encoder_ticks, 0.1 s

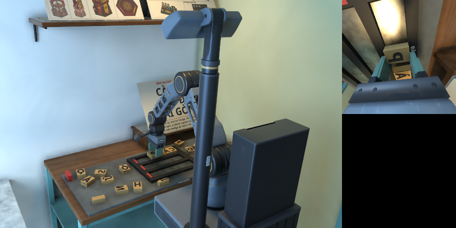R joints 0 34 105 0 38 -94, 524 0 54, 6 0 -100, 100 6 6, 49. Torso joints 489. Base. Camera -711 695 790, 79 -50 -35, -52 -85 4
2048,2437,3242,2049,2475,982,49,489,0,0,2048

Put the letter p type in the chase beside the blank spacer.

2047,2455,3220,2044,2502,988,40,489,0,0,2048
